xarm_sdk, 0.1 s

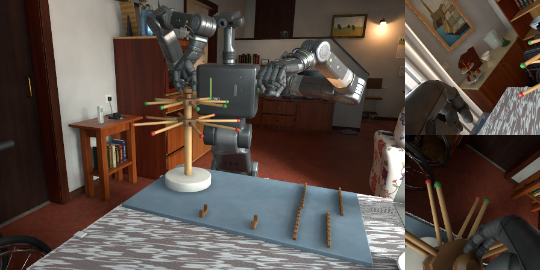R 422 -65 382, 7 24 -97, -27 -93 -25, 31, tips 13 23 125, 24 70 126, 6 69 125, -10 43 56, -22 42 51. L 522 220 383, 30 -30 -91, -64 64 -42, 7, tips 17 -31 106, 18 -63 108, 6 -43 74, -10 -40 66, -21 -39 60. Base. Camera 1424 279 476, -93 -27 -24, -28 96 1
right.set_servo_cartesian([421.7, -65.0, 381.9, -165.3, -0.1, -16.4])
right.set_gripper_position(276)
right.move_thumb(13.0, 23.5, 124.6)
right.move_index(24.0, 69.8, 125.6)
right.move_middle(6.2, 69.4, 125.2)
right.move_ring(-10.3, 43.2, 55.6)
right.move_little(-22.1, 42.0, 50.6)
left.set_servo_cartesian([522.2, 220.2, 383.0, -155.0, 0.0, -134.8])
left.set_gripper_position(61)
left.move_thumb(17.5, -31.4, 105.9)
left.move_index(17.8, -63.2, 107.7)
left.move_middle(6.5, -43.3, 74.0)
left.move_ring(-9.8, -40.1, 66.2)
left.move_little(-21.4, -38.9, 59.5)
base.move(0.0, 0.0, 0.0)

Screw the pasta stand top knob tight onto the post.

right.set_servo_cartesian([422.2, -64.8, 381.8, -165.2, 0.0, -16.4])
right.set_gripper_position(150)
right.move_thumb(14.0, 25.5, 124.6)
right.move_index(24.0, 68.8, 125.6)
right.move_middle(6.2, 68.4, 125.2)
right.move_ring(-10.6, 43.5, 55.5)
right.move_little(-21.7, 42.0, 50.5)
left.set_servo_cartesian([522.7, 220.5, 382.7, -155.0, 0.0, -134.7])
left.set_gripper_position(58)
left.move_thumb(17.5, -31.5, 106.2)
left.move_index(18.0, -62.3, 107.7)
left.move_middle(6.2, -43.5, 73.6)
left.move_little(-21.2, -38.9, 58.9)
base.move(0.1, -0.1, 0.0)
